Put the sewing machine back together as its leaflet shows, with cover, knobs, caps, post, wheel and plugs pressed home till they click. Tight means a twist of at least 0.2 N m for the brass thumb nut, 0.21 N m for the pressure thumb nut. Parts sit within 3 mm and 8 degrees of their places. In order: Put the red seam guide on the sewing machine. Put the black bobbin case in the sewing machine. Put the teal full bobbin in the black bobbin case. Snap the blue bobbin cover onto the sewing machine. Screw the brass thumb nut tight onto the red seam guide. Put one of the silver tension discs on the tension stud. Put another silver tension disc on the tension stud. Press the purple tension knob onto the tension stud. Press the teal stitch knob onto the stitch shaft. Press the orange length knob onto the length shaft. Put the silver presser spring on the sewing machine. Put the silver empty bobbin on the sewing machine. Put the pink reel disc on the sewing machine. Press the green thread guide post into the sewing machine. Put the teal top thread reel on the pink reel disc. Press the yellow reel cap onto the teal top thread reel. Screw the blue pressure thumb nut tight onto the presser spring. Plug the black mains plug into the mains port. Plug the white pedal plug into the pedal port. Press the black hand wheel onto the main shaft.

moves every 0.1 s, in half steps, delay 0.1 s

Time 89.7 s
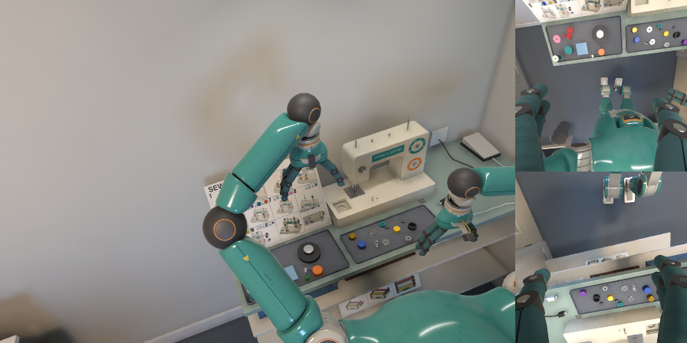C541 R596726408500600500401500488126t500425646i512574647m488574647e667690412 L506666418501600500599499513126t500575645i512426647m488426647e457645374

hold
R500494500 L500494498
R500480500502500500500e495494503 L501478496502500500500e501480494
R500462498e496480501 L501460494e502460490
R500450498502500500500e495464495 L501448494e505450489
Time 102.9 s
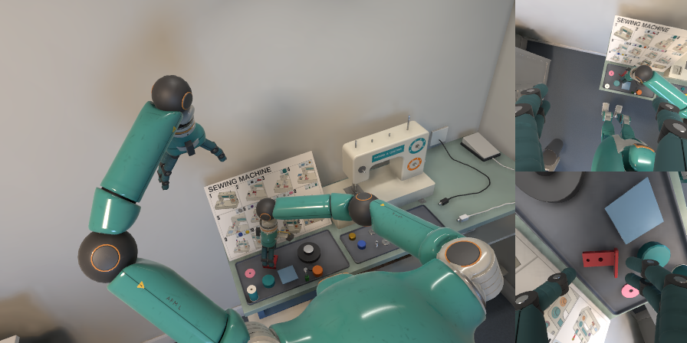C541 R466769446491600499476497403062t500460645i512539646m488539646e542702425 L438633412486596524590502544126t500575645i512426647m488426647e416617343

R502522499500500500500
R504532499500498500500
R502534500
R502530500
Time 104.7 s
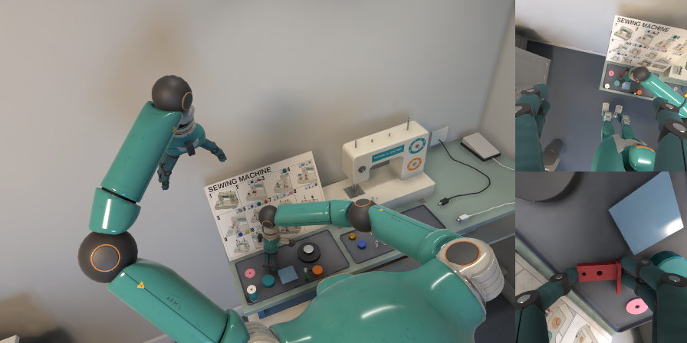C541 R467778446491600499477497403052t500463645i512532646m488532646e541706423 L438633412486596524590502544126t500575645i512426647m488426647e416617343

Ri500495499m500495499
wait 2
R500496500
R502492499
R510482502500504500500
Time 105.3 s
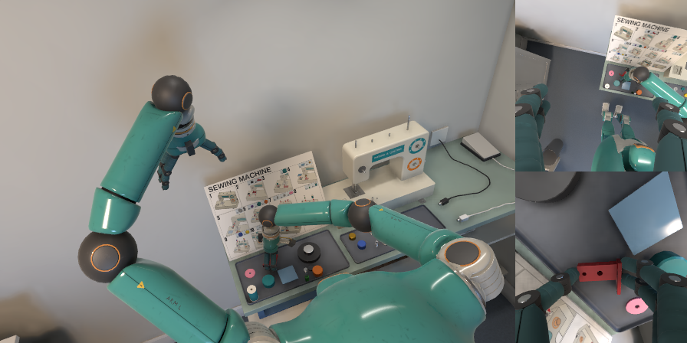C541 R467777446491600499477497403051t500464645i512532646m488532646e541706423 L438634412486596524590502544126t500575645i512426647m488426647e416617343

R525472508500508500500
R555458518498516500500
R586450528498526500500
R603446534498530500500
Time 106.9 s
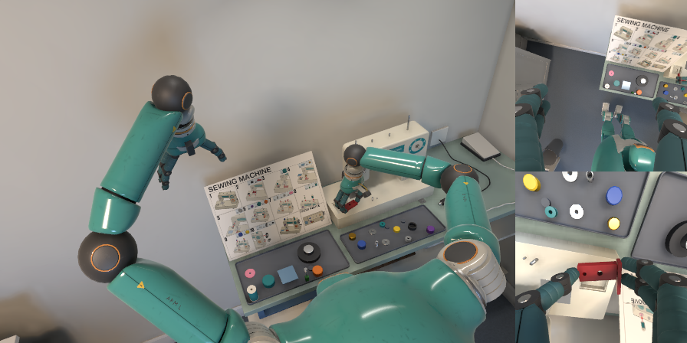C541 R544751479493600505414497450051t500464645i512532646m488532646e606692432 L438633412486596524590502544126t500575645i512426647m488426647e416617343

R599514566502530500500e527492490
R576510550500522500500
R549504533500514498500
R525504517500508498500
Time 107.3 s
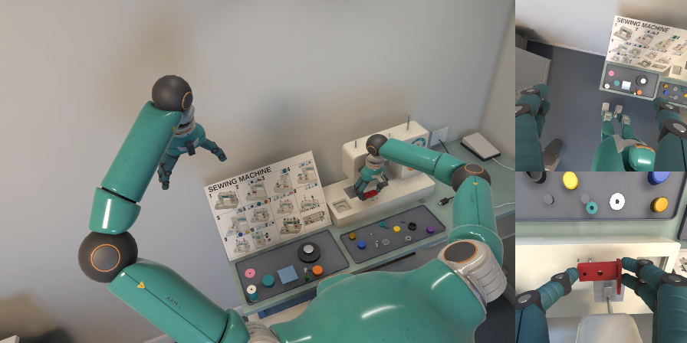C541 R563753492493600506406496467051t500464645i512532646m488532646e612691430 L438633412486596524590502544126t500575645i512426647m488426647e416617343

R510502509
hold
R500500500502500500500
hold
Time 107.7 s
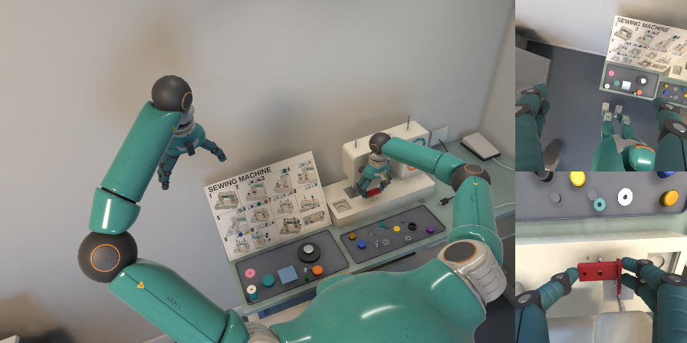C541 R565753494494600507405497469051t500464645i512532646m488532646e612691430 L438633412486596524590502544126t500575645i512426647m488426647e416617343

hold
hold
R498504500
R498508500
R500510498502502499500
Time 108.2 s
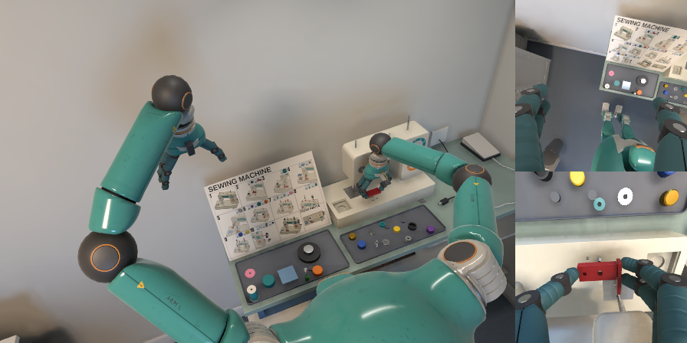C541 R565754494494600508405497470051t500464645i512532646m488532646e613691430 L438633412486596524590502544126t500575645i512426647m488426647e416617343

R500510498
R500510498502500499500
R500512498502500499500
R500512498502502499500
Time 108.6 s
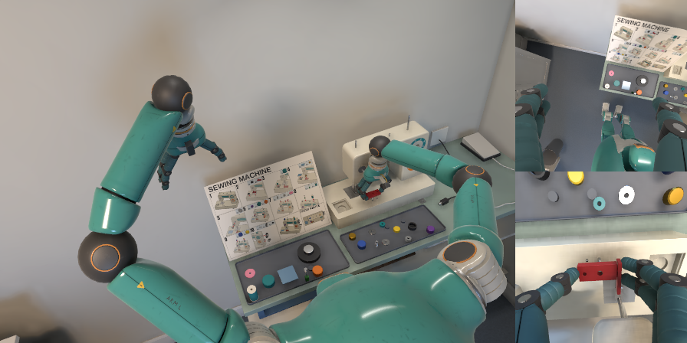C541 R565756493495599509405498470051t500464645i512532646m488532646e613692429 L438633412486596524590502544126t500575645i512426647m488426647e416617343

R500510500
R498510500
R500512500
R500512500
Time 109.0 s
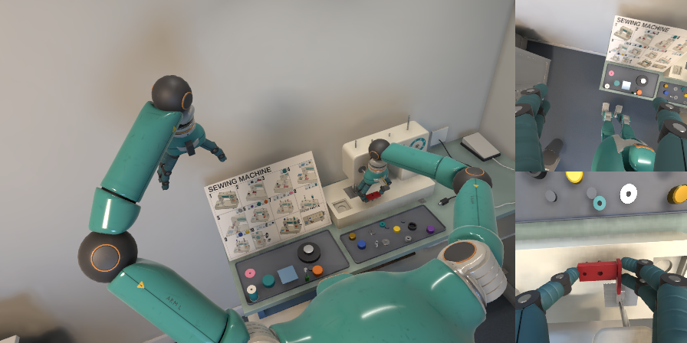C541 R565758493496599510404499471051t500464645i512532646m488532646e613693429 L438633412486596524590502544126t500575645i512426647m488426647e416617343

R500510500
R500510500
R500510500
R500512500
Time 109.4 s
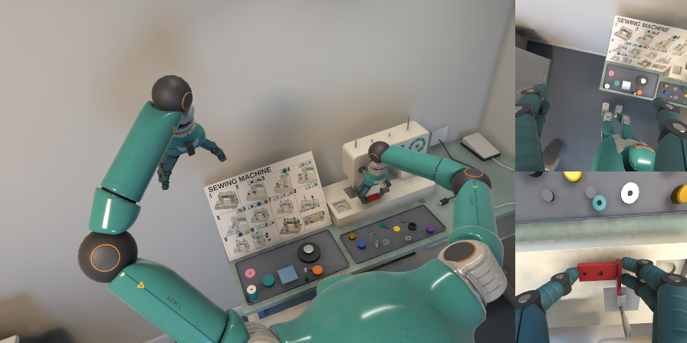C541 R565760493496599510404499471051t500464645i512532646m488532646e613694429 L438633412486596524590502544126t500575645i512426647m488426647e416617343

R500512500
R500510500
R500508498
hold
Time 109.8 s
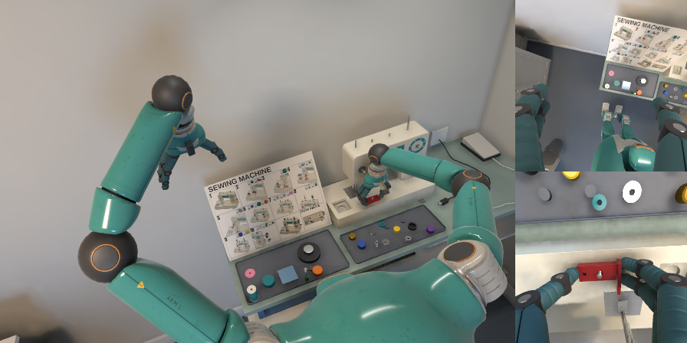C541 R565763493496599510404499471051t500464645i512532646m488532646e613696429 L438633412486596524590502544126t500575645i512426647m488426647e416617343

hold
Rt500506499i500497500m500497500
Rt500502500i500499500m500499500
Rt500499500i500501500m500501500
Rt500498500i500502500m500502500
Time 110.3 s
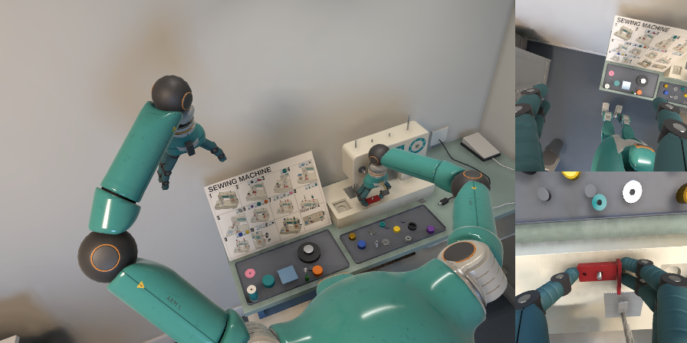C541 R565763493495599510404499471052t500463645i512532646m488532646e613696429 L438634412486596524590502544126t500575645i512426647m488426647e416617343

R500500500t500497500i500504500m500503500
Rt500497500m500503500
Rt500498500i500504500
Rt500501500
Rt500501500
